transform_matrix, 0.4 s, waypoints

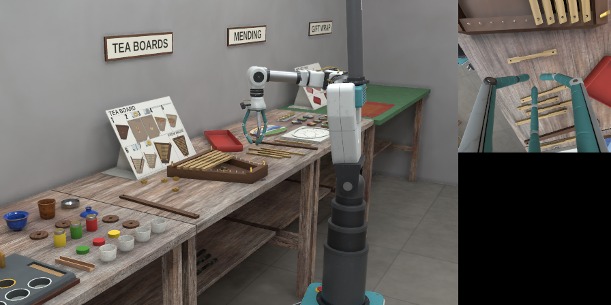R 466 -382 89, 0 0 -100, 50 -87 0, 27, tips 0 -20 200, 18 10 200, -17 10 200. Base. Camera -212 1920 687, 32 -91 -26, -94 -33 1
matrix: 0.869 0.495 -0.001 0.466 0.495 -0.869 0.004 -0.382 0.001 -0.004 -1.000 0.089; gripper: 0.027; thumb: 0.000 -0.020 0.200; index: 0.018 0.010 0.200; middle: -0.017 0.010 0.200
base: 0.000 0.000 0.000

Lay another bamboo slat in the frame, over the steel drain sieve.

matrix: 1.000 0.029 0.001 0.413 0.029 -1.000 0.002 -0.507 0.002 -0.002 -1.000 0.087; thumb: 0.000 -0.020 0.199; middle: -0.018 0.010 0.200
